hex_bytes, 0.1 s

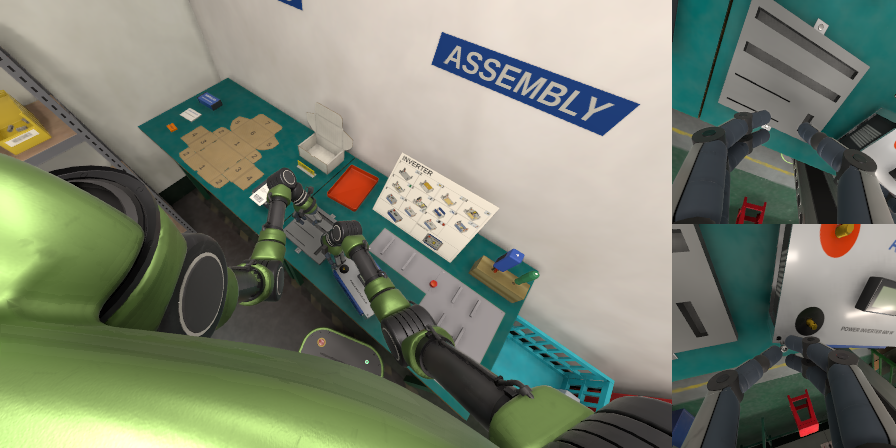R -10 918 334, 4 96 -29, 74 -22 -63, 2, tips 0 -10 145, 12 10 147, -12 8 146. L -110 867 494, 1 100 -1, 95 -1 -31, 30, tips 0 24 146, 12 -23 146, -12 -23 146. Base. Camera 1015, 0 87 49, 100 0 0

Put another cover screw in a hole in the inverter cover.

800800800800800800FF8800800800800800800800800800800800800800800800C23800800800800800800800800800800800800
